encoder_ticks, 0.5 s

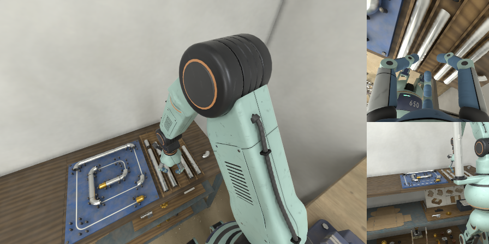R joints -10 23 125 -1 24 100, 368 71 873, 0 1 -100, 1 -100 -1, 43, tips 0 -30 146, 25 15 146, -26 15 146. Torso joints 276. Base. Camera 45 173 1528, 63 -32 -71, -45 -89 0
1937,2310,3471,2034,2323,3188,43,0,-30,146,25,15,146,-26,15,146,276,0,0,2048

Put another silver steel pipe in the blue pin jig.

2111,2353,3417,2073,2333,2975,43,0,-30,146,26,15,146,-26,14,146,276,0,0,2048
